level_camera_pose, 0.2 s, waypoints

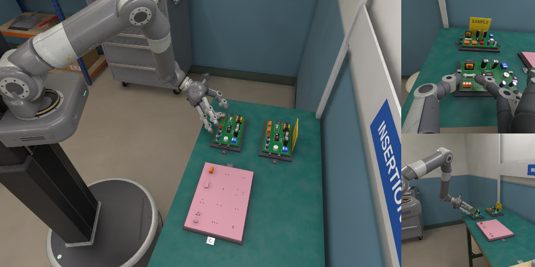R 64 741 834, 80 53 -28, -32 -3 -95, 27, tips 0 -27 176, 30 124 157, 0 24 178, -30 116 165. Camera 811, -3 73 69, 100 4 0
R516685458580553472468497405027t500500500i500500500m500500500r500500500

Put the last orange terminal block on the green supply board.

R516681458580553471468497405027r500506495
